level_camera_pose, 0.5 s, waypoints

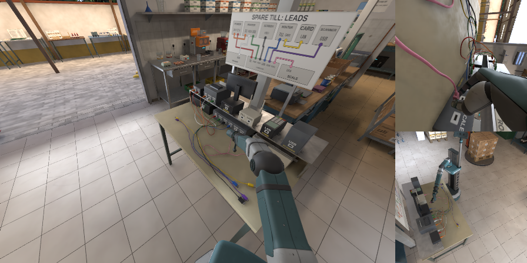R 290 713 743, 57 65 50, -66 -1 75, 0, tips 17 33 124, 16 59 126, 5 38 70. Base. Head 32 42. Camera 766, 0 67 74, 100 0 0
R573678436557565550434499575000t500500500i500500500m500500500 B500500500 E500500

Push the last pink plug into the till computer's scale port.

R579678438558564550437497578000t502526489i504475489
